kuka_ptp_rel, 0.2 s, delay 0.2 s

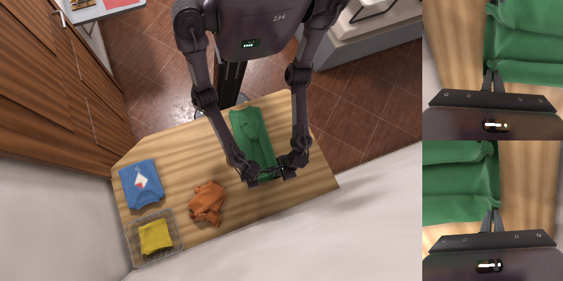R joints 21 -2 -17 59 -25 -68 -50, 550 -54 39, 13 14 -98, 99 1 14, 5. L joints 16 -4 -9 65 -16 -71 -64, 546 91 39, 14 -14 -98, -99 -1 -14, 4. Torso joints 880. Base. Camera 607 -276 1159, -25 7 -96, 21 98 1

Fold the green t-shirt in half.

R: PTP_REL {A1 -1.05, A2 0.68, A3 -0.68, A4 1.91, A5 0.34, A6 0.56, A7 0.28}
R: GRIP(3.7)
L: PTP_REL {A1 -1.07, A2 0.38, A3 -0.47, A4 1.83, A5 0.11, A6 0.25, A7 0.23}
L: GRIP(1.9)
